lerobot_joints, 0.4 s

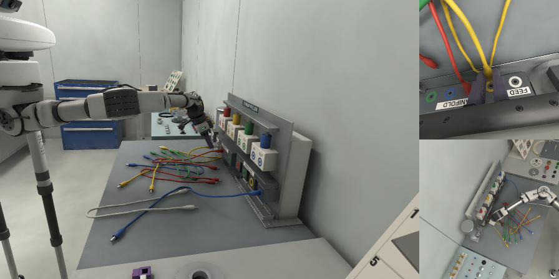R joints 9 103 -98 84 81 -70 59, 819 344 868, 41 13 -90, -34 94 -2, 13. Torso joints 546. Base. Camera 926 -680 1240, -10 94 -32, 99 13 5
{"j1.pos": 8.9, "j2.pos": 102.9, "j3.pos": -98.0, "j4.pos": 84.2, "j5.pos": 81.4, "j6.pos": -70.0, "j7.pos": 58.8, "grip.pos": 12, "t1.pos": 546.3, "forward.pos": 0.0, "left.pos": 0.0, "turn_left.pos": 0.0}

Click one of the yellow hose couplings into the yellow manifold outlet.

{"j1.pos": 9.0, "j2.pos": 102.9, "j3.pos": -98.0, "j4.pos": 84.0, "j5.pos": 81.7, "j6.pos": -69.9, "j7.pos": 58.5, "grip.pos": 0, "t1.pos": 546.1, "forward.pos": 0.1, "left.pos": 0.1, "turn_left.pos": 0.0}
